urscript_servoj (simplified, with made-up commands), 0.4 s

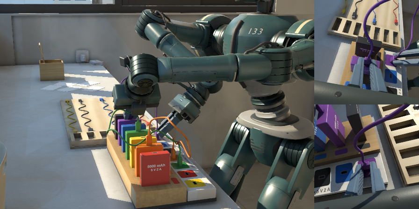R joints 103 -5 -117 104 -121 89 133, 450 29 55, 69 -22 -69, -31 -95 -1, 15. L joints 89 22 -91 51 -43 81 -84, 568 58 132, -23 -70 -68, -95 31 0, 12. Torso joints 379. Base. Camera 1102 981 431, -54 -80 -25, -83 56 1
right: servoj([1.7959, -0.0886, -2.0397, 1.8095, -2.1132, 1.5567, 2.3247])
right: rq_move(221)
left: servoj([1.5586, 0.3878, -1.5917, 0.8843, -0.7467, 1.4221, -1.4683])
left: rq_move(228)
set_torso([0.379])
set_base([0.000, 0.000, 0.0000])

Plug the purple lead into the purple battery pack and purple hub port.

right: servoj([1.7823, -0.0859, -2.0442, 1.7990, -2.1097, 1.5395, 2.3161])
right: rq_move(255)
left: servoj([1.5627, 0.3814, -1.5926, 0.8768, -0.7499, 1.4357, -1.4599])
left: rq_move(255)
set_torso([0.377])
set_base([0.000, 0.000, 0.0001])
